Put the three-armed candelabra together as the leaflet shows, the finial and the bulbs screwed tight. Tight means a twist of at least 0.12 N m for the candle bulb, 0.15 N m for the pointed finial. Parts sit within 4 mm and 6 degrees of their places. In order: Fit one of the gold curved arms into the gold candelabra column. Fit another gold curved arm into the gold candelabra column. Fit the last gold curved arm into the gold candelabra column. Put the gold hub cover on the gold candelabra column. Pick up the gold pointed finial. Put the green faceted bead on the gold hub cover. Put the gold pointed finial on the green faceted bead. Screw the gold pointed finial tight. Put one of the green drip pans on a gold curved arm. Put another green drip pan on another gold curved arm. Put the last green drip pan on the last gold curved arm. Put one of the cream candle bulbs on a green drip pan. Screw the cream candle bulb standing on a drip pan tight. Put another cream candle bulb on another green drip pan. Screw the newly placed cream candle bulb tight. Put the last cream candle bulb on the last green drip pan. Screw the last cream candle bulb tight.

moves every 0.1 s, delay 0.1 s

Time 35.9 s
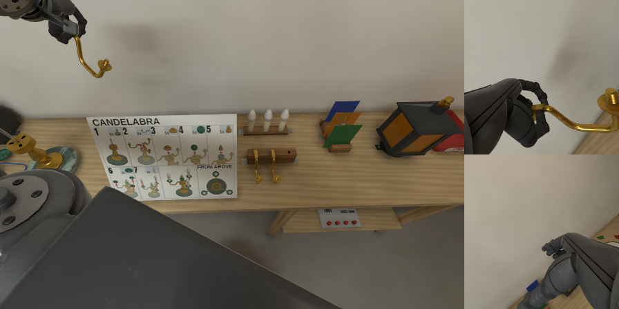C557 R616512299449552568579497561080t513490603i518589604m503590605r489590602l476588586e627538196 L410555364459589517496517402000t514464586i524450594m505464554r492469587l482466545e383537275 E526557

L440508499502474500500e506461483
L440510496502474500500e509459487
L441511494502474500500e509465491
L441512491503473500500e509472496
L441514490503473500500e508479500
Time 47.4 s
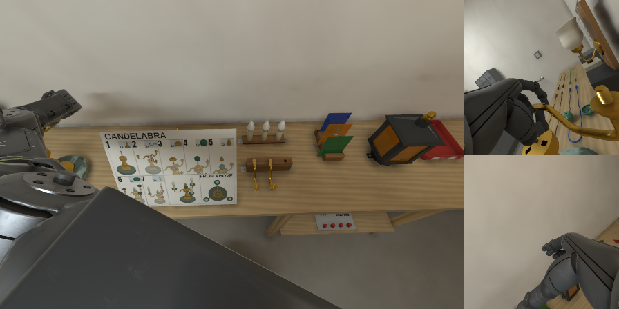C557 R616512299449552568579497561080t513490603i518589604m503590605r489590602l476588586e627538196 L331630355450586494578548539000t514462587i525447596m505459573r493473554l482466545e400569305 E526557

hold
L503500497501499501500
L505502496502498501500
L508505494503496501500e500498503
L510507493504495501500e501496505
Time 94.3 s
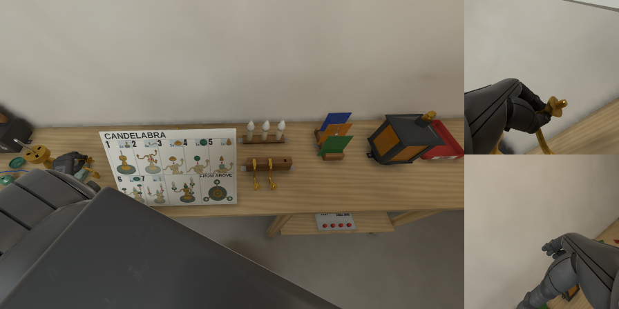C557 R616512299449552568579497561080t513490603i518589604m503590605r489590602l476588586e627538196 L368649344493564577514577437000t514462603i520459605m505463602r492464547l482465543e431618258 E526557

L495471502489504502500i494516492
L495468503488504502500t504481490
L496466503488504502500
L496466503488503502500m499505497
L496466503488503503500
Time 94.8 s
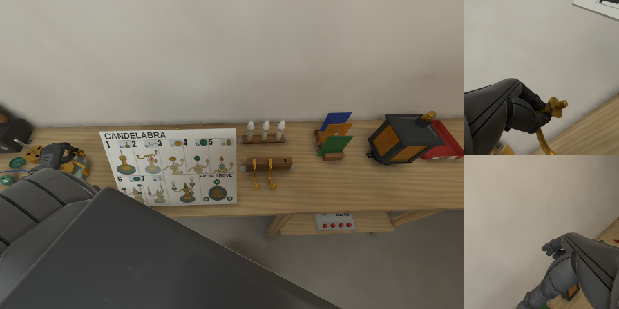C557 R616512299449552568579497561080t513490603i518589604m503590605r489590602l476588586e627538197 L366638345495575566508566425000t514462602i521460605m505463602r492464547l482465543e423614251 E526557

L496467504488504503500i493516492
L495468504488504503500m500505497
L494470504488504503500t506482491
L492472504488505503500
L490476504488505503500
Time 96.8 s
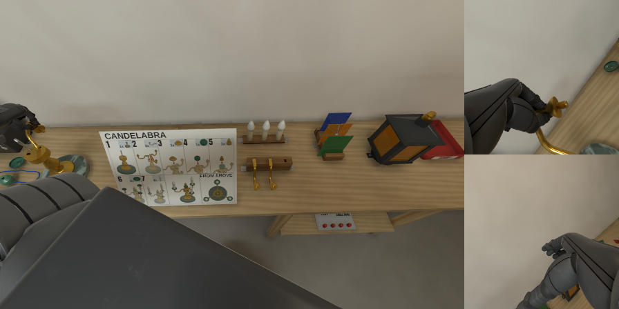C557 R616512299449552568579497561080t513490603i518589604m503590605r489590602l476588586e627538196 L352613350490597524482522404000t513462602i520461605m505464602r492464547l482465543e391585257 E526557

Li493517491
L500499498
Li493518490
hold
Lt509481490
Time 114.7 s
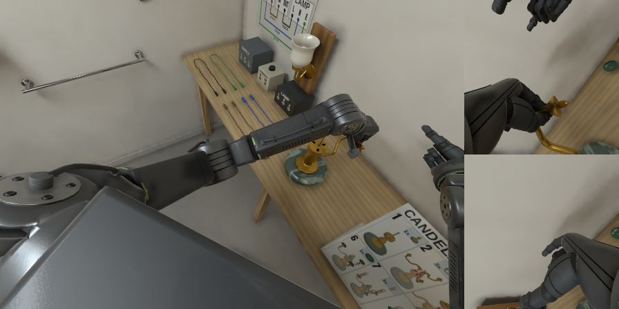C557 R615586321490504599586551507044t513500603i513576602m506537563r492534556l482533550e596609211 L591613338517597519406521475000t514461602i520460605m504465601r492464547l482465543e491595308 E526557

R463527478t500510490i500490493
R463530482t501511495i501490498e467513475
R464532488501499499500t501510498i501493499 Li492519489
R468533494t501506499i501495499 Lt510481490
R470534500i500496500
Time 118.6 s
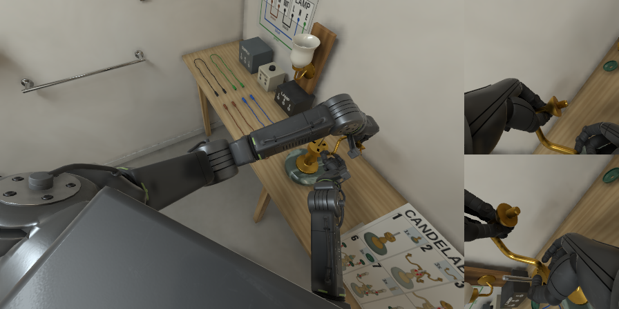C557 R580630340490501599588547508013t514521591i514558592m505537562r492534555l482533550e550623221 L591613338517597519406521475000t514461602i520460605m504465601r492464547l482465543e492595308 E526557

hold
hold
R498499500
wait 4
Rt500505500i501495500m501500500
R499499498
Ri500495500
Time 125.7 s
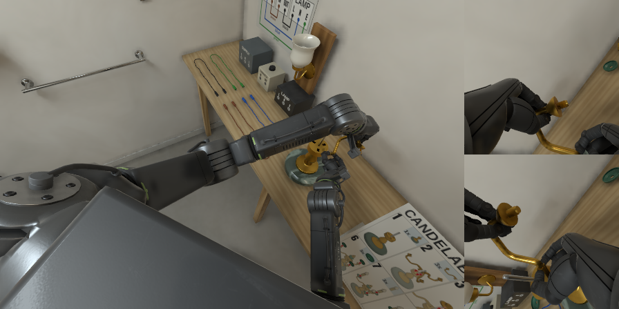C557 R580630340490501599588547508001t514528590i516547591m506537554r492530584l482534544e550623221 L591613338517597519406521475000t514463602i522456606m505463601r492464547l482465543e492595308 E526557

Lt498524502i499480498m500482503r500502506l500502505
Lt499513501i499487500m500483502r500501505l500501503
Lt500504500i499495501r500500503l500500503
Lr500500502l500500502
Lr500500502
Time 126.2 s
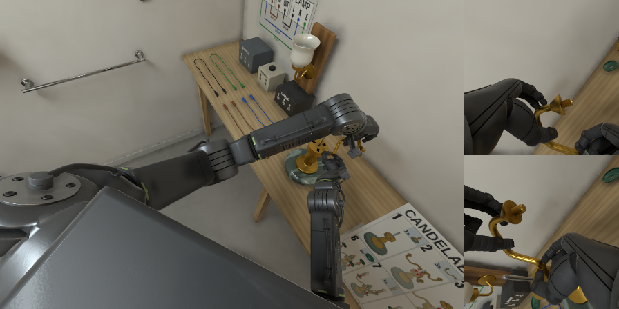C557 R580630340490501599588547508001t514528590i516547591m506537554r492530584l482534544e550623221 L591613338517597519406521475036t513485604i520436605m505438605r492466553l482467548e492595308 E526557

Lm500499500
L498496498l501500501
L497491497r500500501e497493509
L496484496e495488515
L496479496e494483519
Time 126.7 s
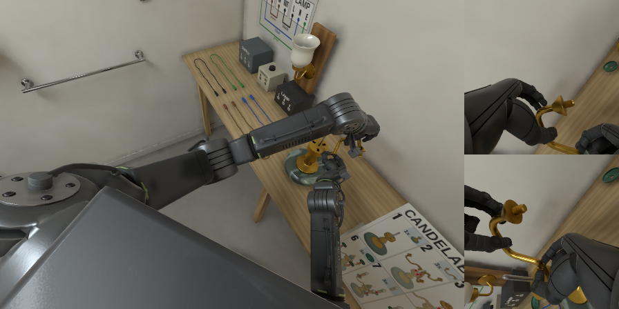C557 R580630340490501599588547508001t514528590i516547591m506537554r492530584l482534544e550623221 L591612338517597519406521475036t513485604i520436605m505437605r492466555l482467550e491594309 E526557

L494475495e495482518
L494469493e495479520
L493467493e494476521
L494469493e495474521
L495477495e496478517
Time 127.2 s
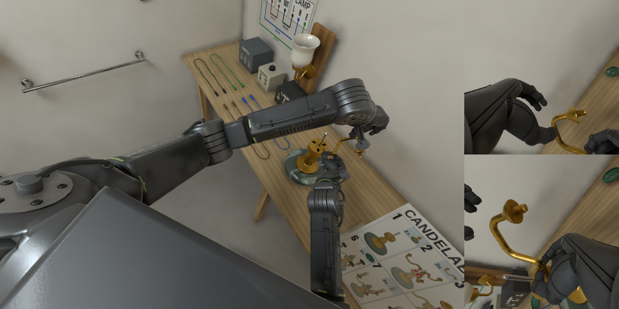C557 R580630340490501599588547508001t514528590i516547591m506537554r492530584l482534544e550623221 L589601336517597519406522475036t513485604i520436605m505437605r492466555l482467550e489587316 E526557

L497486496e497486510
hold
hold
hold
hold
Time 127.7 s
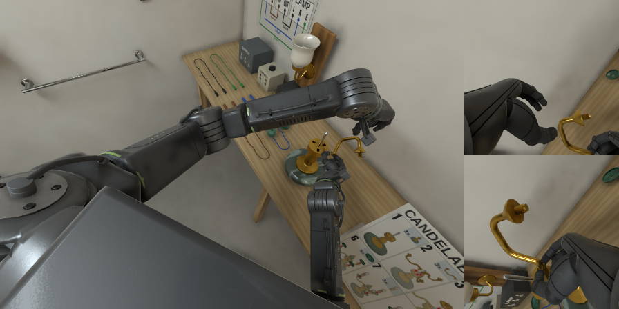C557 R580630340490501599588547508001t514528590i516547591m506537554r492530584l482534544e550623221 L588596335517597519406521475036t513485604i520436605m505437605r492466555l482467550e488582321 E526557

hold
hold
L498499499
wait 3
L492497502500499499500e491497506
L483493505500498498500e482493512
L471489511500497496500e470496515
L461485515499496494500e461499515
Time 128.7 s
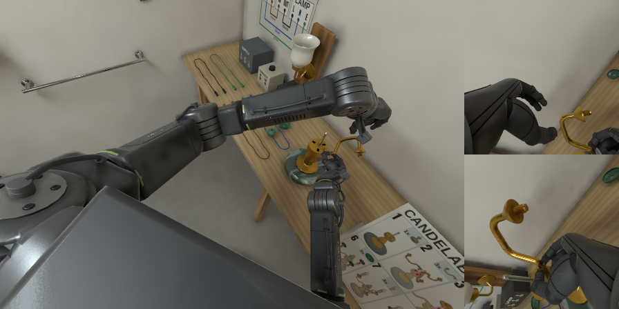C557 R580630340490501599588547508001t514528590i516547591m506537554r492530584l482534544e550623221 L585595336518597519406523473036t513485604i520436605m505437605r492466555l482467550e485581322 E526557

L451481519499495492500
L443479522499493491500
L438480524499493491500
L435482526499492491500
R500498499499499498500 L433487526499492491500
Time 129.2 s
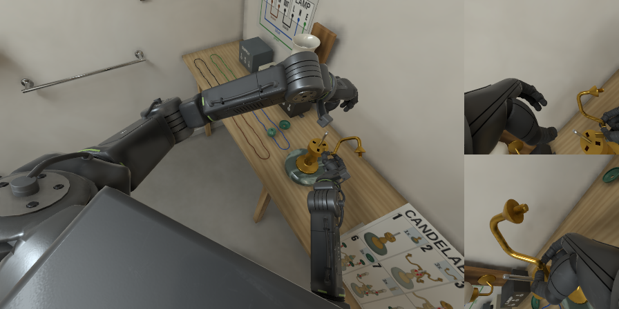C557 R580630340490501599588547508001t514528590i516547591m506537554r492530584l482534544e550623221 L565588344527594520412533466036t513485604i520436605m505437605r492466555l482467550e466582327 E526557

R500497498498497496500 L432492527499492490500e432508491
R501496497497495494500 L431496527499492490500e431507485
R502495497497492492500 L432500527499492490500
R502494496496490489500 L432501526499492490500
R502494496495489487500e542496492 L434502526499492491500
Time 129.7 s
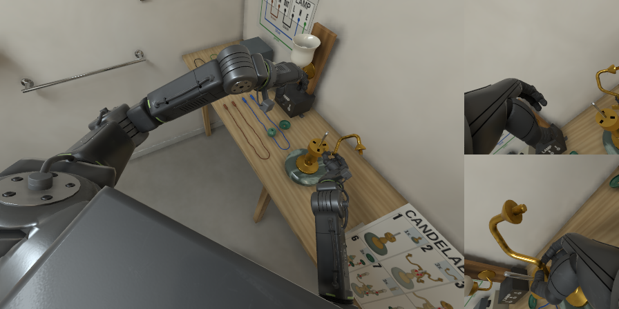C557 R580630339485505599590542511001t514528590i516547591m506537554r492530584l482534544e555623220 L542585354537590522421543457036t513485604i520436605m505437605r492466555l482467550e439585323 E526557

R503493496494488486500e546494493 L440502523499493491500
R503493496493487486500e547492494 L448501520499494492500
R503492496493486486500e546490495 L459501515499495494500
R503493495493486486500e545488496 L470500511500496496500
R502492495493486485500e544485497 L482500506
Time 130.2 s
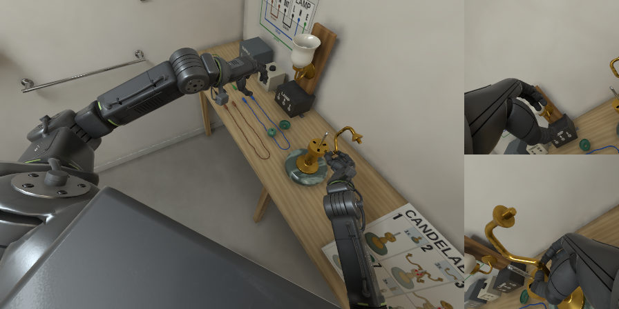C557 R581628338471517594593527524001t514528590i516547591m506537554r492530584l482534544e572621217 L518586364546585524431552449036t513485604i520436605m505437605r492466555l482467550e415581314 E526557

R502493495494487485500e544483498
R502492496494487485500e543481500
R503493496494487486500e541479501
R503492496493486486500e540478502
R502492496493486486500e538476503
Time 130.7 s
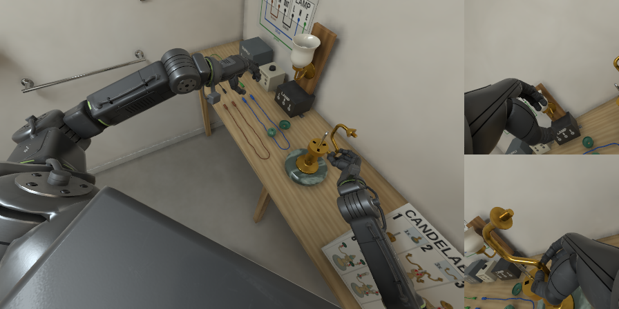C557 R581625337460532586591510539001t514528590i516547591m506537554r492530584l482534544e588614216 L514586366547584526433553448036t513485604i520436605m505437605r492466555l482467550e411579312 E526557

R501492496493486485500e536475505
R501493496494487486500e533475505
R501495496495491490500
R501497497r500500503
R500498498499498498500
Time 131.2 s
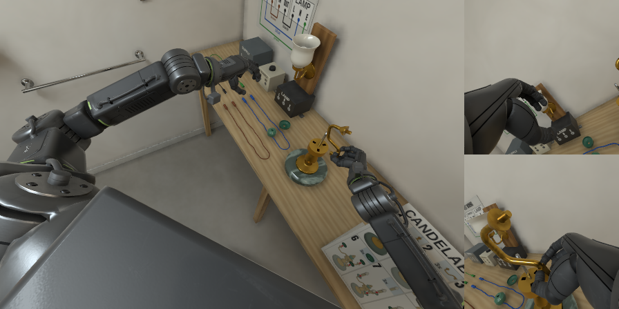C557 R581623336453548574584497554001t513528590i516547591m506537554r492530584l482534544e602605217 L514586365547585526433553448036t513485604i520436605m505437605r492466555l482467550e411579312 E526557

Ri501492496
Rr499501503
Ri502492495r499502504
R500498498499497498500i502491494r500503504
R501496498497493493500
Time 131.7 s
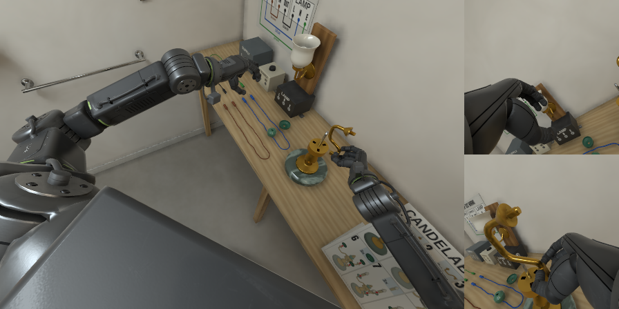C557 R581623335453549573583496556000t514530589i516548592m506537554r491531588l482534544e603604218 L514586365547585526433553448036t513485604i520436605m505437605r492466555l482467550e411579312 E526557

R501494497495490489500
R501493497494488487500
R501492496493487486500
R501492496493487486500
R501492496493487486500
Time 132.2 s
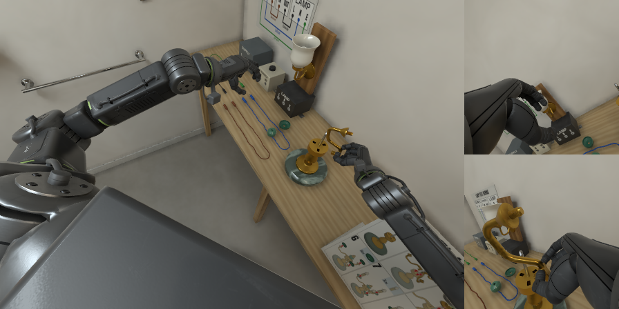C557 R581621334452562562573488568000t513530589i515548592m506537554r492531589l482534544e610597220 L514586365547585526433553448036t513485604i520436605m505437605r492466555l482467550e411579312 E526557

R501492496493487486500
R500492496494486485500
R500492496494486485500
R500492496494486486500
R500492497493487486500r500500498
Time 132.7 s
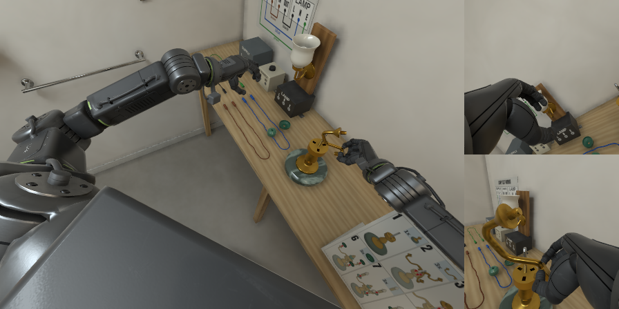C557 R581619333455575549557482580000t513530589i515548592m506537554r492531589l482534544e617587223 L514586365547585526433553448036t513485604i520436605m505437605r492466555l482467550e411579312 E526557

R500492497493487486500
R500492497493487485500i502493496r500500498
R499493496493487486500i501493496
R499493496493487486500r499501501
R499492496493487486500r499501503e507478513
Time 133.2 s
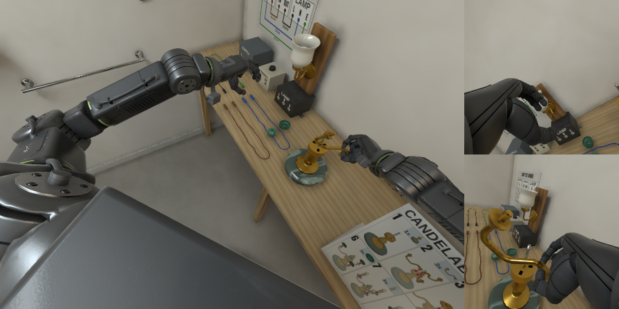C557 R582617332466588533536480591000t514530589i515549593m506537554r493531585l482534544e621578227 L514586365547585526433553448036t513485604i520436605m505437605r492466555l482467550e411579312 E526557

R499492497493486485500
R499492497493486485500
R499493497493487486500
R499493496494488487500
R499494496495489488500
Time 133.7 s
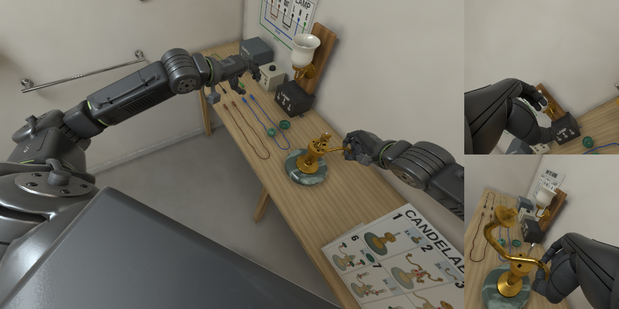C557 R582615330480596519515484598000t514531589i515550593m506537554r492530587l482534544e623570232 L514586365547585526433553448036t513485604i520436605m505437605r492466555l482467550e411579312 E526557

R499495497496491490500
R499495498497493493500
R499497498497495495500
hold
hold
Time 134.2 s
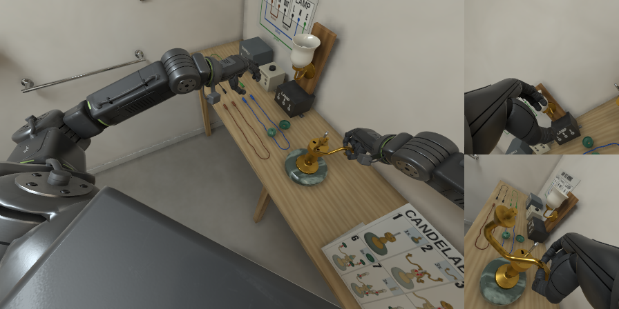C557 R582613329490599512503488599000t514531589i515550593m506537554r492530586l482534544e624567235 L514586365547585526433553448036t513485604i520436605m505437605r492466555l482467550e411579312 E526557

hold
hold
R499499500501498500500
R498500501502495499500
R496501502502491498500
R494501503503488497500
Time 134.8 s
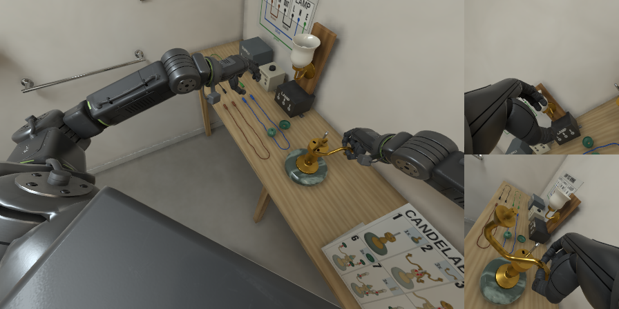C557 R582614330491599512498488599000t514531589i515550593m506537554r492530586l482534544e624567236 L514586365547585526433553448036t513485604i520436605m505437605r492466555l482467550e411579312 E526557

R493502504504485497500
R492503504505482496500
R491504505505480496500
R491504505506480495500
R491504505506479495500
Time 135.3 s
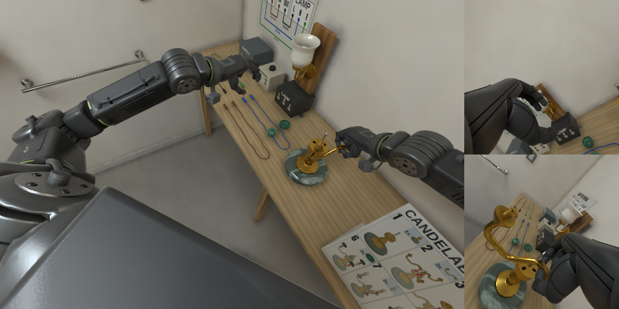C557 R579615332493599515478484596000t514531589i515550593m506537554r492530586l482534544e623566237 L514586365547585526433553448036t513485604i520436605m505437605r492466555l482467550e411579312 E526557

R491504506506479495500e498493511
R491504506505479495500e498492512
R491504506505480495500e497492514
R490504506505479495500e496496514 L500500499
R490505505505479495500
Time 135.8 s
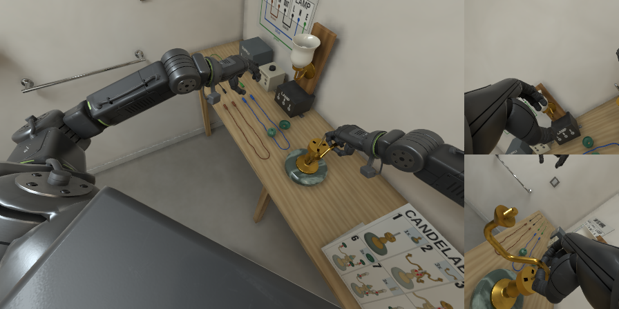C557 R576617335495598521450480584000t514531589i515550593m506537554r492530586l482534544e623564241 L514586365547585526433553448036t513485604i520436605m505437605r492466555l482467550e411579312 E526557

R491508505505479495500
R491509505506479495500
R491511505506479495500
R490513505506479495500
R490514505505479495500
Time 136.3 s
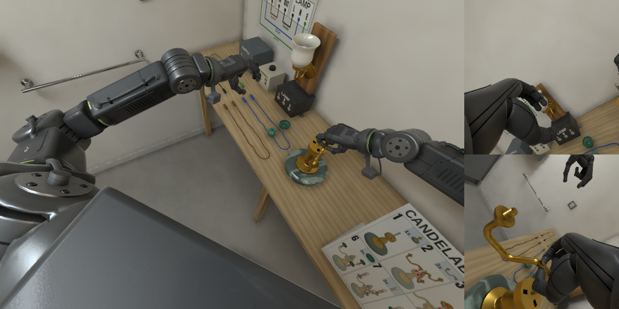C557 R571621338495596527424479561000t514531589i515550593m506537554r492530586l482534544e620566246 L514586365547585526433553448036t513485604i520436605m505437605r492466555l482467550e411579312 E526557

R490513505505480495500
R492512505504482495500
R493510504504484496500
R495508503503487497500
R496505501503491498500
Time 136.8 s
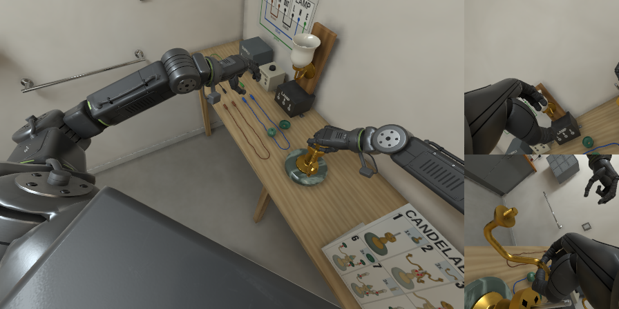C557 R568626340493595531410481538000t514531589i515550593m506537554r492530586l482534544e615572250 L514586365547585526433553448036t513485604i520436605m505437605r492466555l482467550e411579311 E526557

R497503500
R499501499501497499500
hold
hold
hold
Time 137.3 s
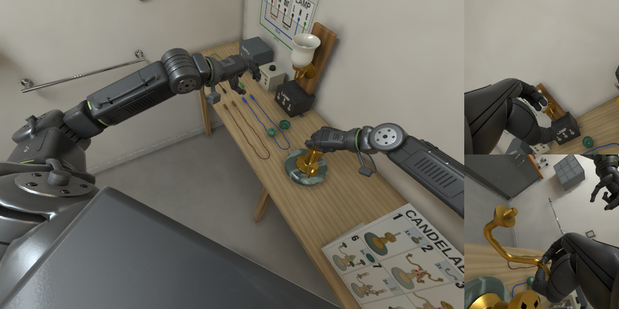C557 R567628341493594533407482532000t514531589i515550593m506537554r492530586l482534544e614574252 L514586365547585526433553448036t513485604i520436605m505437605r492466555l482467550e411579312 E526557

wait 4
R501498498
hold
hold
R500499499
hold
hold
R506501501
R513504504
R519508506
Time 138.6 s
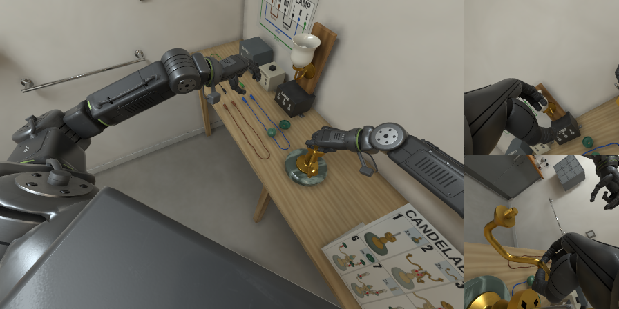C557 R568628341493594533407482532000t514531589i515550593m506537554r492530586l482534544e614574252 L514586365547585526433553448036t513485604i520436605m505437605r492466555l482467550e411579311 E526557

R521512507
R518514506e492505507
R512515503
R506511501
hold
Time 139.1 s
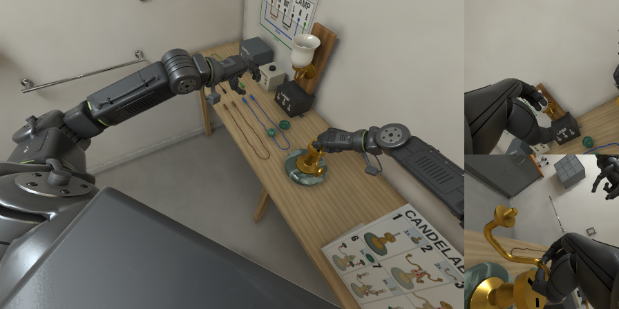C557 R575633344492594533407482531000t514531589i515550593m506537554r492530586l482534544e611577253 L514586365547585526433553448036t513485604i520436605m505437605r492466555l482467550e411579311 E526557

hold
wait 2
R500502500499500500500
R500504501499500501500
R499506501498500501500
R500506501
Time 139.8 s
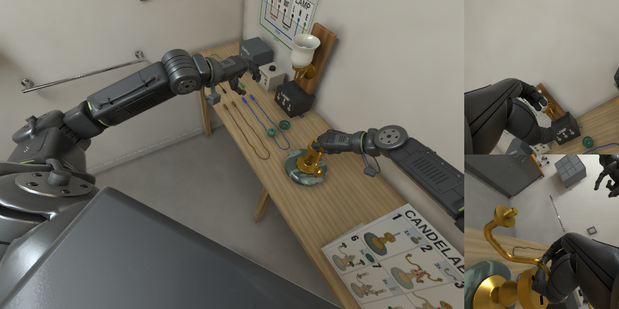C557 R576636344493594532407482532000t514531589i515550593m506537554r492530586l482534544e610578254 L514586365547585526433553448036t513485604i520436605m505437605r492466555l482467550e411579311 E526557

R500506500498500501500
R500506500498500501500r499503503
R500506499497500501500i501494497
R500506499r500504504
R500506499497500501500r501505505
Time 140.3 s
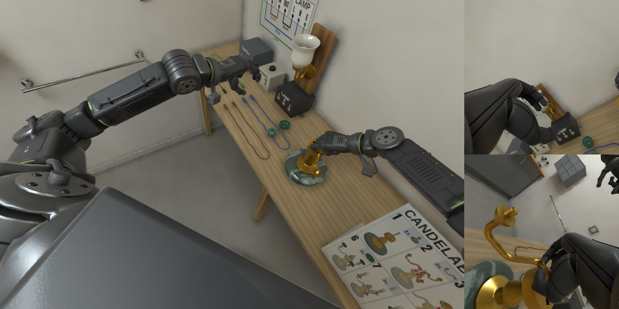C557 R576638345491595531407481532000t514531589i515550593m506537554r491530587l483534544e608580256 L514586366547585526433553448036t513485604i520436605m505437605r492466555l482467550e411579312 E526557

R500506499
R500507499497500501500
R500507499497501501500
hold
Rr501504504
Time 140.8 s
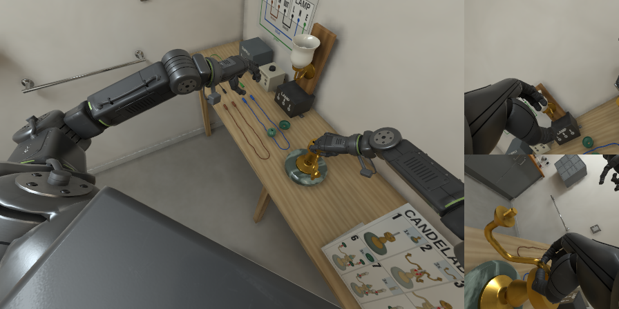C557 R576641345491595529407482532000t514531590i515550593m506537554r491531587l483534544e607581257 L514586366547585526433553448036t513485604i520436605m505437605r492466555l482467550e411579312 E526557

hold
R500502500
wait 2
R500502500t501505497i501497498r500502502
Rt500500501i500499500r500501500l501500500
Rt500499500i500501500r500500501l501500500
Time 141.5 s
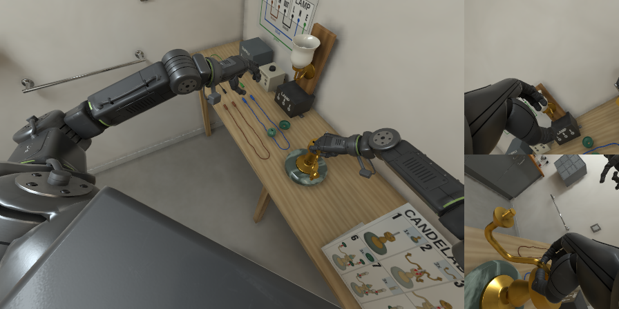C557 R576641345491595528407482533000t514531590i515550593m506537554r490530586l483534543e607581258 L514586366547584526433553448036t513485604i520436605m505437605r492466555l482467550e412579312 E526557

Rt500498500i500502500r500500501l499500500
Rt500498499i500503499l499500500
Rt500498499i499503499r500500499
Rt500492501i499506499m500501503r500499483l499499502
Rm500500503r501502474l499499506
Rt500495500i500503499m500498504r501504476l498499506
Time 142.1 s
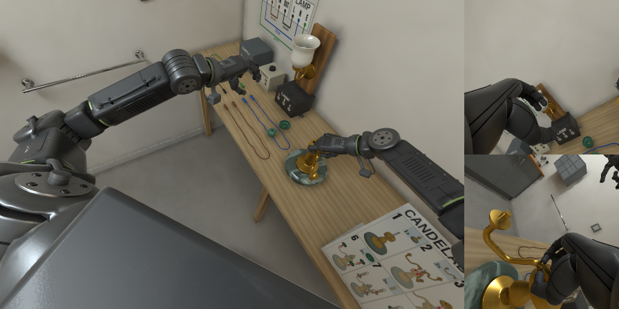C557 R576641345491596528407482533005t514527590i514554593m506537554r490530584l484534543e607581258 L514586366547584526433553448036t513485604i520436605m505437605r492466555l482467550e412579312 E526557

Rt500499500m500499505r501504488l498499505
R501496499m500500505r500501497l497500506
R501490497r500501497
R502483495l498500504
R503475492l498500502
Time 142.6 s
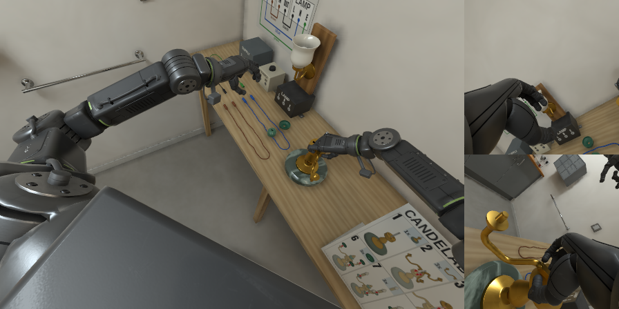C557 R576641344491596527407482533013t514521591i514558591m506536561r491532558l482533552e607581257 L514586366547585526433553448036t513485604i520436605m505437605r492466555l482467550e411579312 E526557

R504470490m500500501
R503466489l500501500e516482491
R503468490l502500498e514483492
R502473491e511486494
R502481493l501500498e507490496
